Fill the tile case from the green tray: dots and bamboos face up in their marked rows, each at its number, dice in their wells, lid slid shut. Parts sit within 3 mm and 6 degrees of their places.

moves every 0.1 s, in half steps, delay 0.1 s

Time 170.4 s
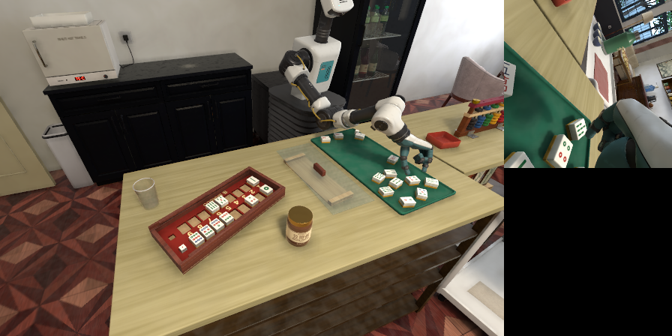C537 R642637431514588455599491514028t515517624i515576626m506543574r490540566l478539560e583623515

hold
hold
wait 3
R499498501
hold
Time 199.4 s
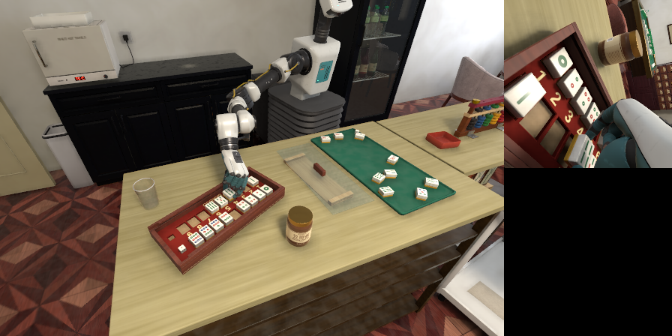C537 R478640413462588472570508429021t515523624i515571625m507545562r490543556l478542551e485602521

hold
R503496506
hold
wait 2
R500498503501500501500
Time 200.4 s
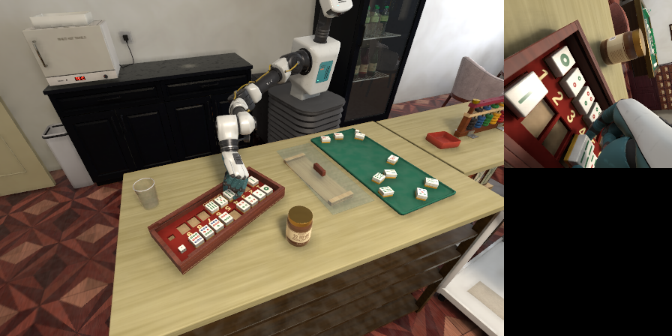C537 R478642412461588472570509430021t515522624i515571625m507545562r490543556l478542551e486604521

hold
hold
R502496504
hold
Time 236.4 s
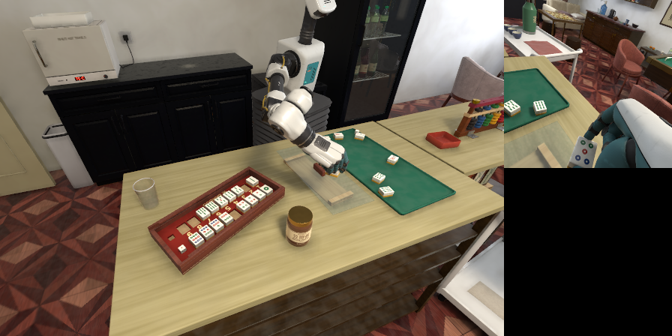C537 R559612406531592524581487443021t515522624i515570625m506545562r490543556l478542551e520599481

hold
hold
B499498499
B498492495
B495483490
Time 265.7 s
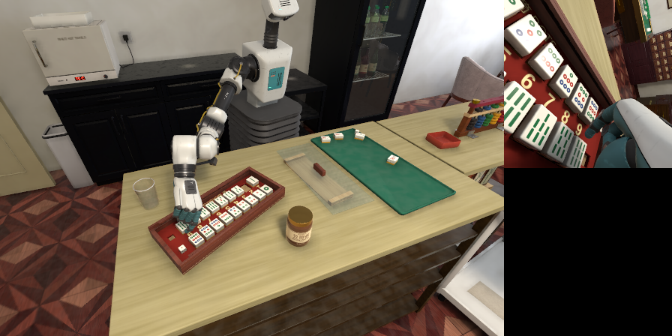C537 R446639379457588480558510419029t515517624i515576626m507545563r490543557l478542551e455617482

R529444521508504485500m500498508r500499504l500499503
R553452537514506475500m500500506r500497504l501499505
R571468546518508468500m500501504r500498504l501499504
R579484550518508465500m500501503r500499505
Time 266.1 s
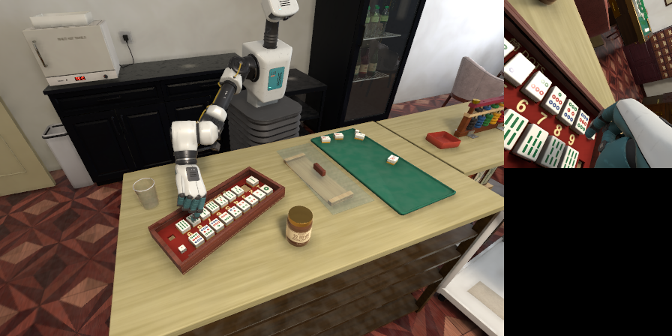C537 R453631384467593486557508418029t515517624i515577626m507543572r490540562l478540556e455615481

R580494552518508465500
R580496554518506465500l500500501
R579496553520506467500
R582496553521508465500
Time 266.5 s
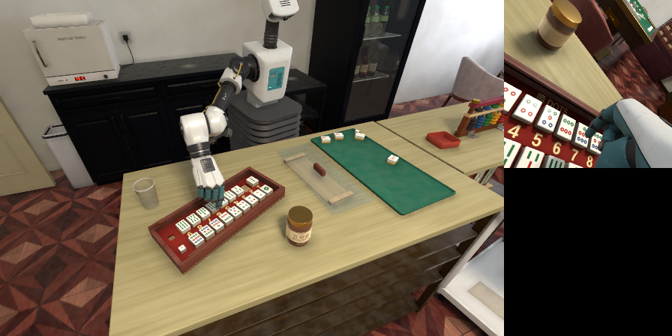C537 R469630394489599499555506416029t515517624i515577626m507544574r490540566l478539559e453617483

R582496553521508465500
R580498554520508464500
R579498553520508464500
R577498552518508465500
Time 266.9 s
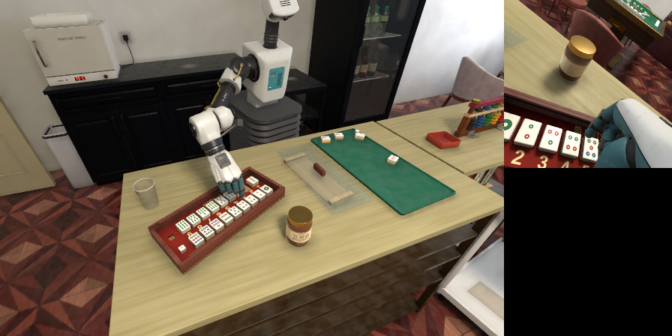C537 R488630406516598515550505414029t515517624i515577626m507544574r490540566l478539559e449621487

R570496545514506472500
R558498540510504480500
R537496525
R516498512504500496500
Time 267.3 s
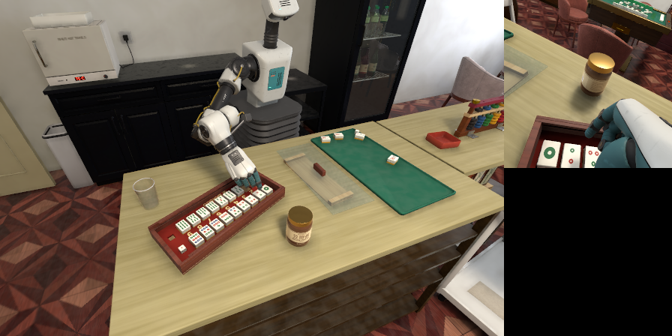C537 R500630413530593521548504413029t515517624i515577626m507544574r490540566l478539559e448623489

hold
hold
hold
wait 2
B498502507
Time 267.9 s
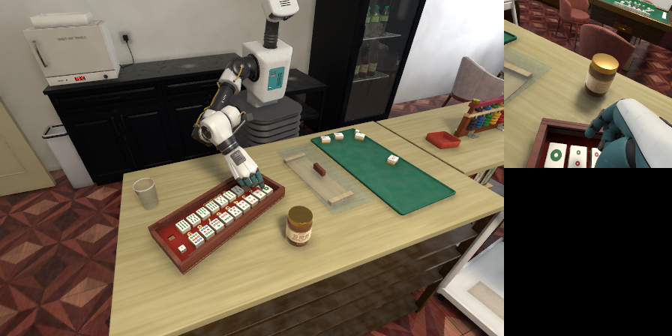C537 R501630414531592522549505413029t515517624i515577626m507544574r490540566l478539559e448624490

B496505521
B493509537
R503494506 B490512550
B487515561
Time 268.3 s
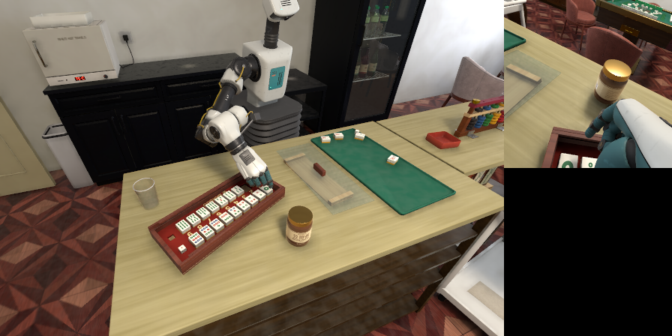C537 R510630415530592524553505415029t515517624i515577626m507544574r490540566l478539559e454624488

B485517569
B484518574
B483518577
B484518576
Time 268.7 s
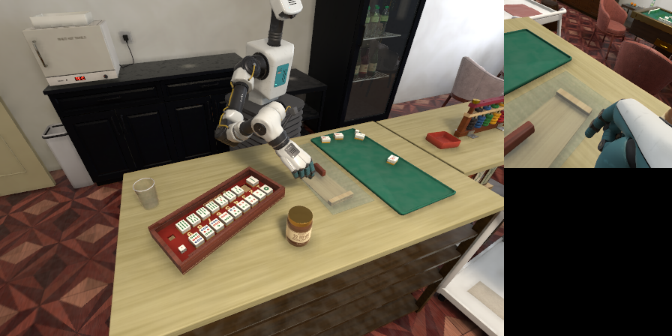C537 R546630427524593529568505427029t515517624i515577626m507544574r490540566l478539559e476624488

B485517571
B487515563
B489512552
B492509539
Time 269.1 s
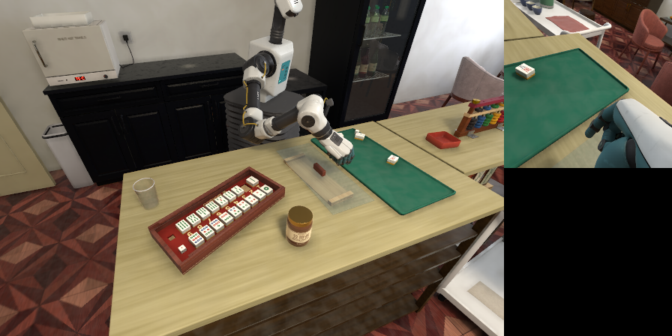C537 R583630448517593534583505444029t515517624i515577626m507544574r490540566l478539559e504624492

B495506524
hold
hold
hold
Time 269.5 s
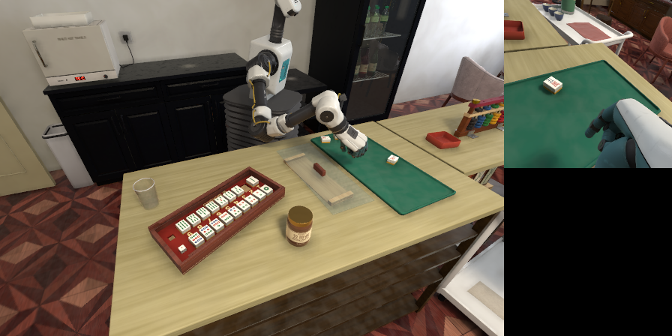C537 R592630454515593535586505449029t515517624i515577626m507544574r490540566l478539559e508624494

hold
hold
R499472504497500497500
R499448504494500492500
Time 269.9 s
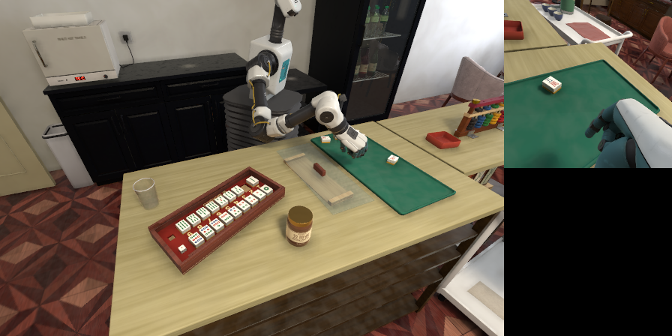C537 R592630454516593535586505449029t515517624i515577626m507544574r490540566l478539559e508624493

R497420503490500488500
R500406506489500485500
R513394506488500484500
R533396511486500482500
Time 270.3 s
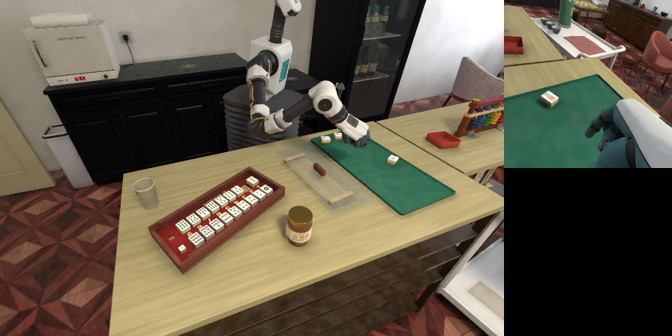C537 R592615454523593529586494449029t515517624i515577626m507544574r490540566l478539559e507618490

R564418515487500485500
R590446517488500486500
R609472520491500486500
R611488520490500488500
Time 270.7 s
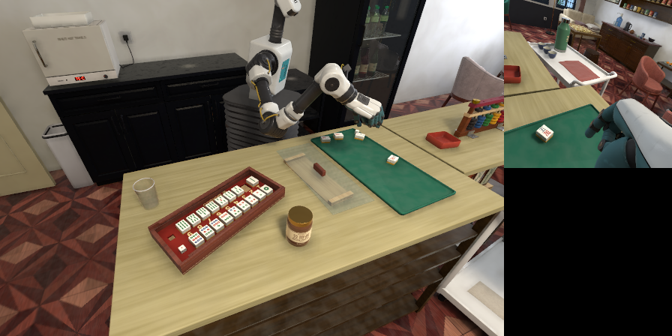C537 R606601456533592521584481450029t515517624i515577626m507544574r490540566l478539559e529619495

R613494522491500489500
R614496523492500490500
R611498533494500492500
R599498549494502495500
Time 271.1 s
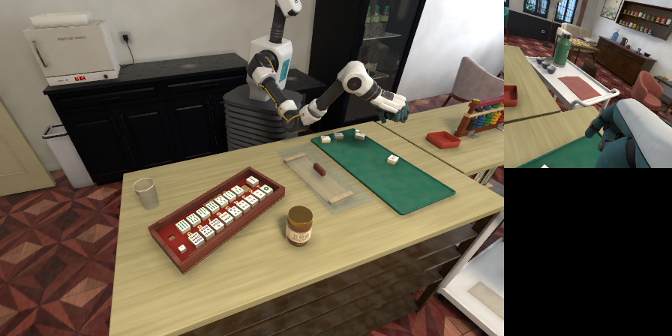C537 R629600460539590517583473451029t515517624i515577626m507544574r490540566l478539559e551618506

R561496575
R519496598
R481498610501500501500
R460498609502500504500
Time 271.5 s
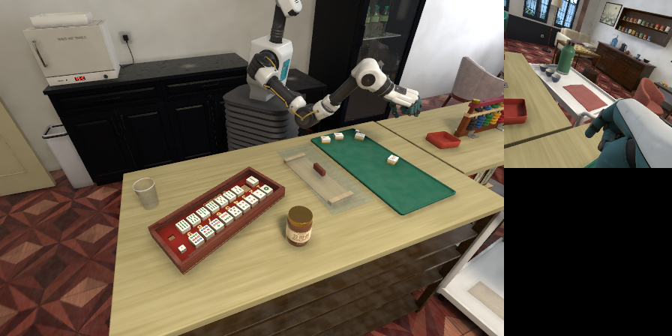C537 R639600475541590514582470451029t515517624i515577626m507544574r490540566l478539559e560623519

R450496608505500507500
R448500607508498510500
R450508606509498511500
R452522600509498514500
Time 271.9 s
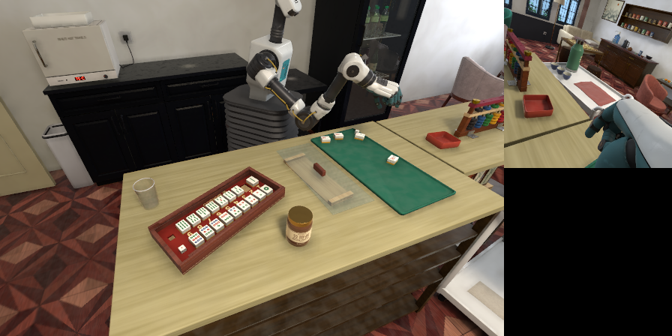C537 R631600494538591517583474450029t515517624i515577626m507544574r490540566l478539559e562629528

R460552583512500516500
R470580562514498518500
R485602535514498518500
R495610514514498518500
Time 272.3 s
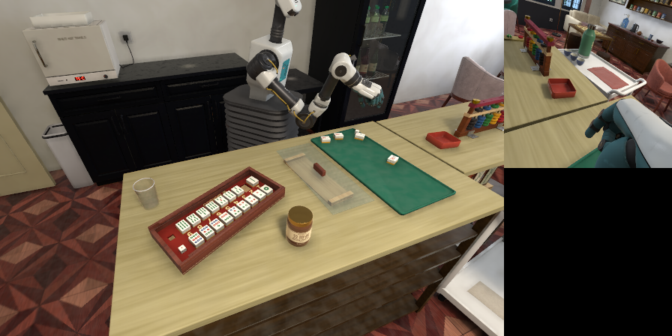C537 R623610510530593523585486449029t515517624i515577626m507544574r490540566l478539559e563636543

R501608501514500518500
R501596499511500515500
R499576501509500511500
R500554503505500507500
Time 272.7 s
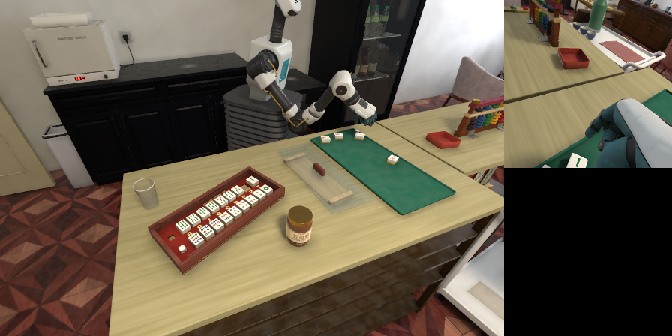C537 R622631511519593532586500449029t515517624i515577626m507544574r490540566l478539559e555644547

R500528503
hold
R499498501500500500500
hold
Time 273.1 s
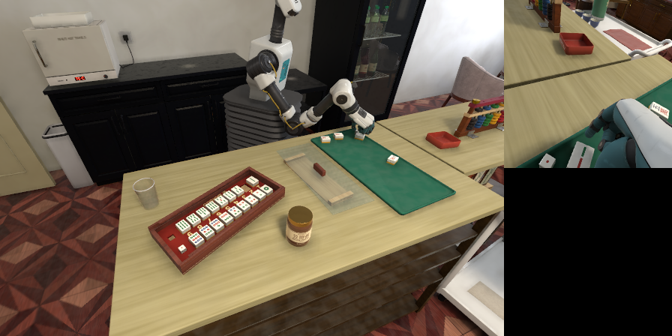C537 R622639512516593534586504449029t515517624i515577626m507544574r490540566l478539559e552647548

hold
R500508503t500499500i500501500
R500518503
R499524501
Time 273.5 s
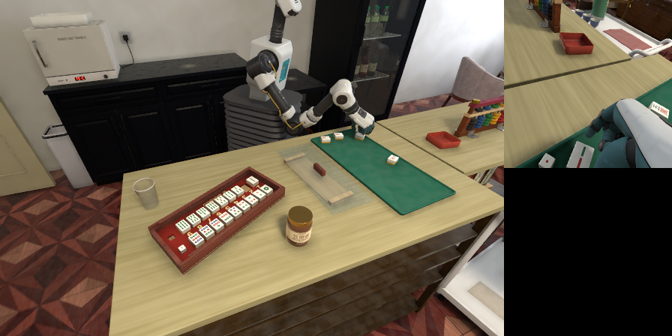C537 R622640512516593534586504449030t515516624i515577626m507544574r490540566l478539559e551648548

R499518501
hold
R500502503
hold
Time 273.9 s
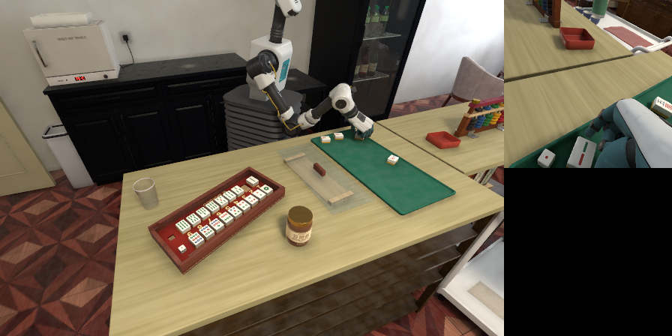C537 R622644511516593534586504449030t515516624i515578626m507544574r490540566l478539559e549649549

hold
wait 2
Rt500505500i500494500
R499498501
Rt500505500i500494500
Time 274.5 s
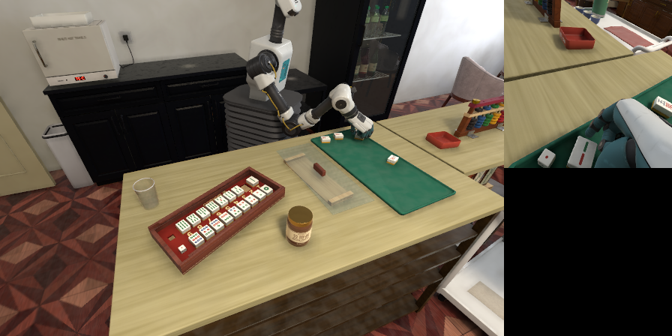C537 R622644511516593534586504449026t515518625i515575626m507544574r490540566l478539559e549649549

R499496501t500504500i500494500
R500492503t500501499i500497499
R500486503t500507499i501492498m500500499r500500499l501500499
R500468503499500499500t500513498i501487497m500500497r500500497l501500497
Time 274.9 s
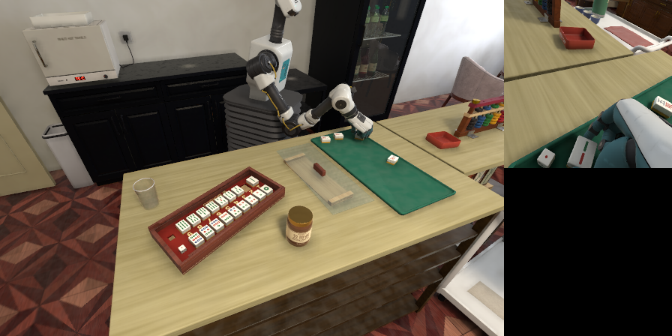C537 R622644511516593534586504449023t515520624i515571626m507544574r490540566l478539559e549649549

R499444504497500497500t501515497i502486497
R499416504491498492500t501516497i501486497m500500497r500500497l501500497
R496396504488496486500i501485497m500500497r500500497
R496384504485496484500m500500497l500500498
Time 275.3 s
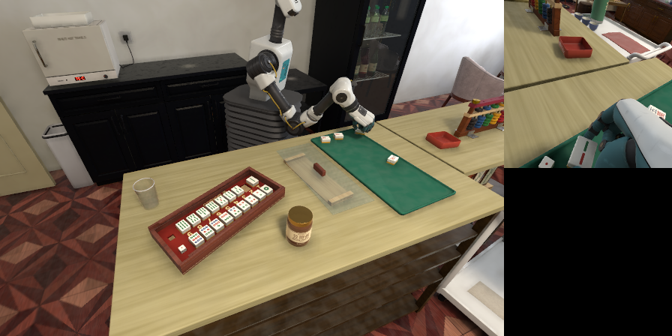C537 R622632511519593531586499449021t515521624i515570625m507544570r490540562l479539556e555644547

R496378502485496484500i502485496m500500497r500500497l500500498
R499378486485496484500
R498390463487496485500m500500497r500501497l500501498
R498420428488496486500
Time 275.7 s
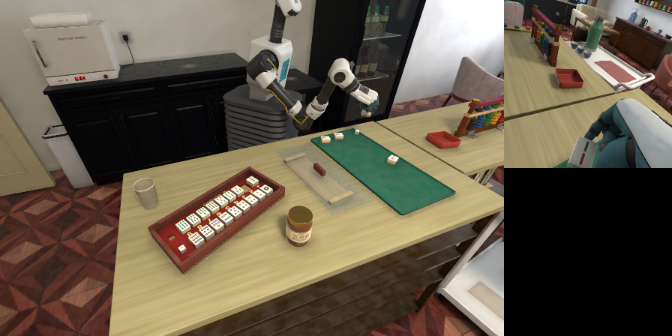C537 R622611510528593523587486452021t515521624i514570625m507544567r490540559l479539554e562637543

R497450402488496489500t501515497m500500497l500501498
R499476385491496492500
R496488383493496493500m500501498r500501499l500501499
R488494383496496496500
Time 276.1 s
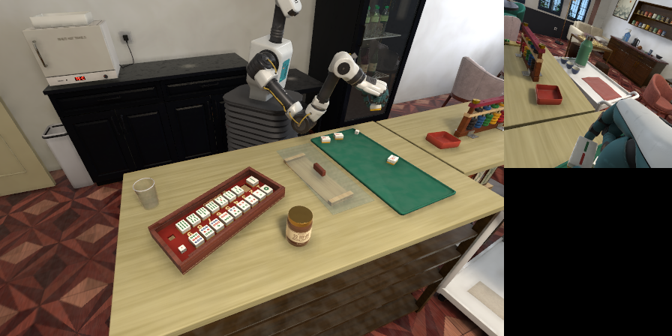C537 R622600492534593517587476456021t515521624i514570625m507544564r490541557l478541551e555630520

R472496388
R446496399501498501500r499502499
R421498417502496504500
R398496440505498507500
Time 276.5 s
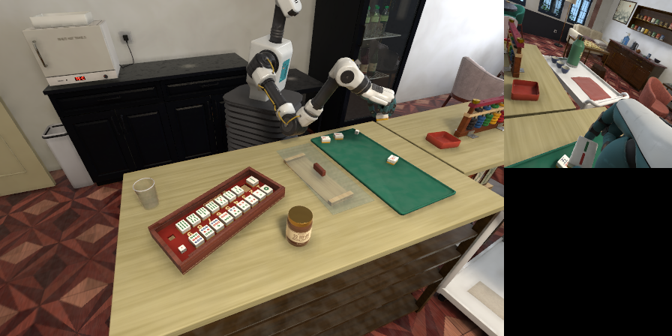C537 R617600469534593516588475459021t515521624i514570625m507545563r490542556l478541551e540623502

R389498456506500508500
R385502466509500511500
R388514468512500514500
R403542473515500516500
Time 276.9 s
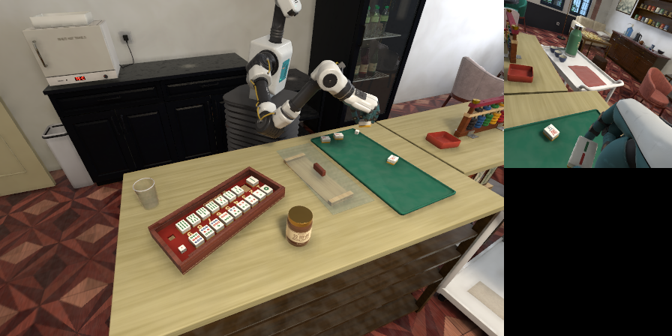C537 R593601458527594521589483458021t515521624i514570625m507545563r490543556l478542551e503612487

R423570478516500518500
R454596488515500519500
R480604495515500519500
R497598500513500515500
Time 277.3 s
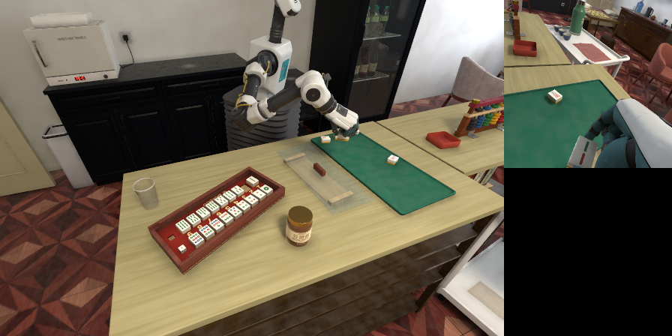C537 R580613454518594530590497457021t515521624i514570625m507545563r490543556l478542551e489607487

R500578500510500512500
R499542501
R497514503
hold
